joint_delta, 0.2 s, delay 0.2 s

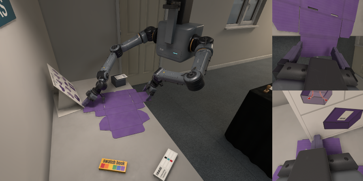R joints 65 30 -92 60 -24 -43 118, 740 -297 30, 70 -27 -66, -36 -93 0, 0. L joints 71 23 -110 123 -46 -41 142, 293 -38 39, 19 -42 -89, -50 -82 28, 94. Torso joints 412. Base. Camera 1089 632 760, -59 -59 -55, -71 70 2

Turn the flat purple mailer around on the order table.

R499497501493497504499500 L478531477478579516415500 B500500500
